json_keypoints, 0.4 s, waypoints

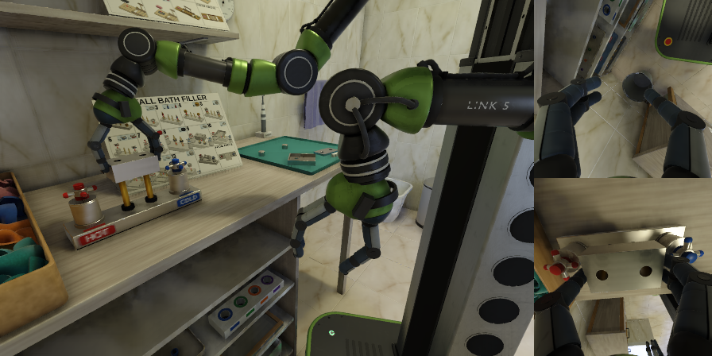R 650 82 146, 0 -3 -100, -50 -87 2, 94, tips 0 -55 145, 12 56 146, -12 56 147. L 210 221 52, 37 -1 -93, -93 0 -37, 60, tips 0 39 145, 12 -38 146, -12 -38 146. Base. Camera 219 562 314, 21 -91 -36, -98 -22 -2
{"right": {"points": [649.6, 85.2, 266.4, 678.5, 131.4, 145.3, 621.9, 32.9, 147.5], "thumb": [0.0, -54.8, 145.0], "index": [11.5, 56.0, 146.5], "middle": [-11.5, 56.0, 146.6]}, "left": {"points": [164.7, 221.7, 163.2, 172.8, 221.2, 37.0, 246.6, 221.0, 66.9], "thumb": [0.0, 38.9, 145.2], "index": [11.5, -37.8, 146.5], "middle": [-11.5, -37.8, 146.5]}, "base": [0.0, 0.0, 0.000]}

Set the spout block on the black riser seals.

{"right": {"points": [649.4, 86.0, 254.9, 674.6, 125.7, 134.0, 625.4, 40.2, 135.9], "thumb": [0.0, -23.2, 143.0], "index": [11.5, 30.0, 146.4], "middle": [-11.5, 31.0, 146.6]}, "left": {"points": [164.5, 221.7, 163.2, 172.3, 221.4, 36.8, 246.9, 221.1, 67.1], "thumb": [0.0, 39.3, 145.1], "index": [11.5, -38.6, 146.5], "middle": [-11.5, -38.6, 146.5]}}
